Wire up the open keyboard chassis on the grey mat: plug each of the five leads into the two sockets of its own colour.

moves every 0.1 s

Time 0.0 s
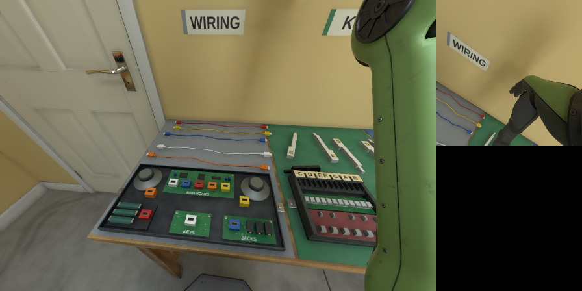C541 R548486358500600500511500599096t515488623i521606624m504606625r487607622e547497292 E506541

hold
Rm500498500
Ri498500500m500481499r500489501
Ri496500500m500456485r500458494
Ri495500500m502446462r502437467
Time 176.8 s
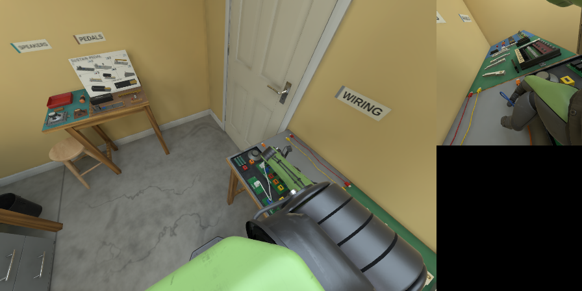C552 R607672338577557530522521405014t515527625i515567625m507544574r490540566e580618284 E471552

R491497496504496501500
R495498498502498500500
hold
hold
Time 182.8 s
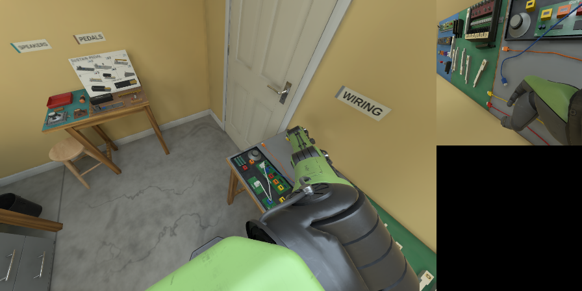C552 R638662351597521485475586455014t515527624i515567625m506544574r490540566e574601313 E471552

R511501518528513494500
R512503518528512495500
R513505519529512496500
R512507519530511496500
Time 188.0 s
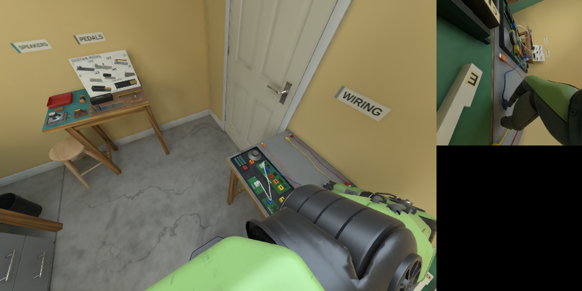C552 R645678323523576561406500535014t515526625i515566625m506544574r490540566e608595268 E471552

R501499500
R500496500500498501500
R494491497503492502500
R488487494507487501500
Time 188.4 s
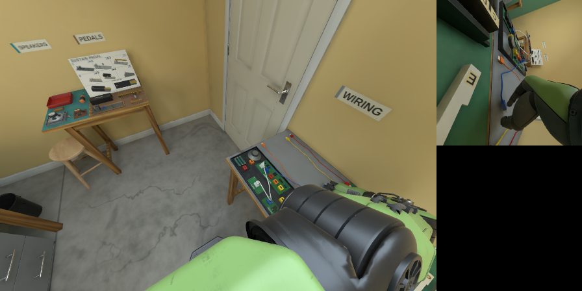C552 R643676322517574565404497528015t515526625i515567626m506543574r490540566e607594267 E471552

R488488493508488501500
R491491495506491501500
R495495498
hold
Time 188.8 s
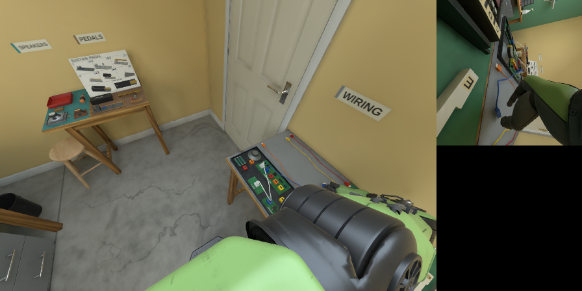C552 R640672321509570571402495517015t515526625i515567626m506543574r490540566e607595267 E471552

hold
hold
hold
hold
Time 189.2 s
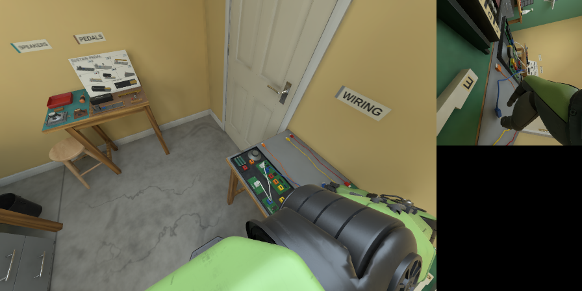C552 R640672321509570571402495517015t515526625i515567626m506543574r490540566e607595267 E471552

hold
hold
hold
R497504503500501500500
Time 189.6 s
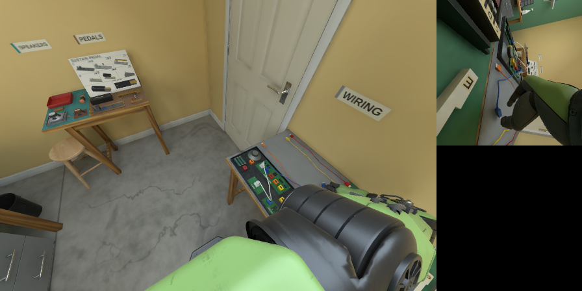C552 R640673321509570571402495517015t515526625i515567626m506543574r490540566e607595267 E471552

R494509507499502500500
R493512509499503500500
R495514508499504499500
R497514506499504498500
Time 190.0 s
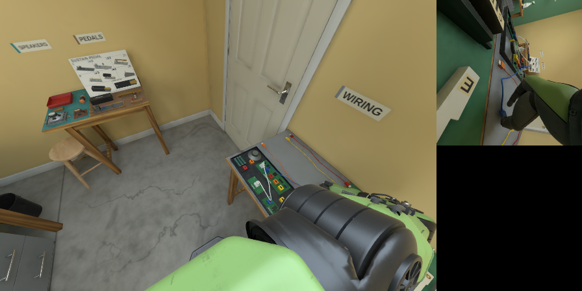C552 R638678324513571570403496523015t515526625i515567626m506543574r490540566e607596267 E471552

R499512504500504497500
R500508502500503497500
R500506500
hold
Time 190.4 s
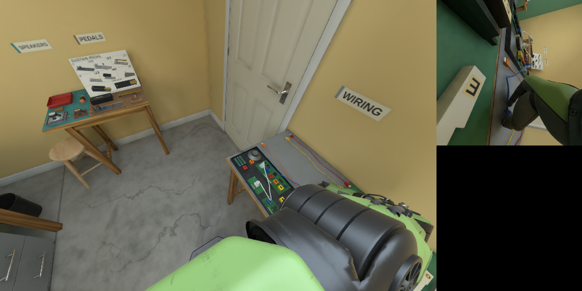C552 R638681325518570569403499526014t514527625i515567626m506543574r490540566e606597267 E471552

Rt501500500
hold
Rt501506500i501493500
R500502500
Rt501507500i501492500
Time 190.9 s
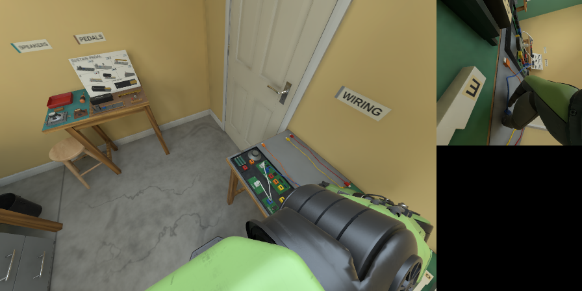C552 R638681325518570569403499526010t514530625i515566627m506543574r490540566e606598267 E471552

Rt501506500i501490499
Rt501506500i502489499
Rt501506499i502488498
Rt501507499i502487498
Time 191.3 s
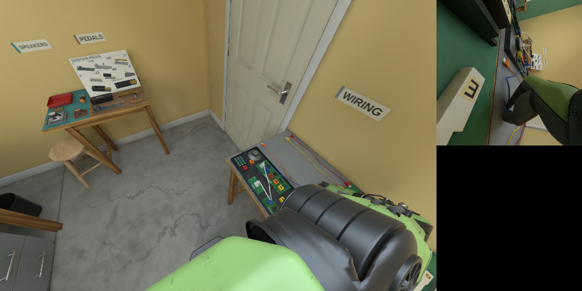C552 R638681325517570569403499525002t514536625i515563627m506543574r490540566e606598267 E471552

hold
Rt501504499i502487497
Rt502512495i504478492m500500498r500500497
Rt503521491i506469487m500500497
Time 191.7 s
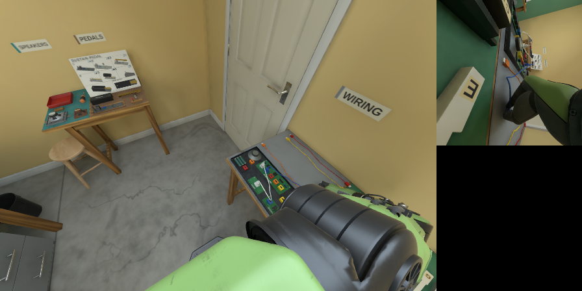C552 R638681326517570570403498525000t515539624i515560628m506544574r490540566e606598267 E471552

Rt503523489i506468485m500500497r500500497
R503502499t503523490i506468485m500500497r500500497
R504499499499500500500m500500497r500500497
R504494499499498501500m500500497r500500497
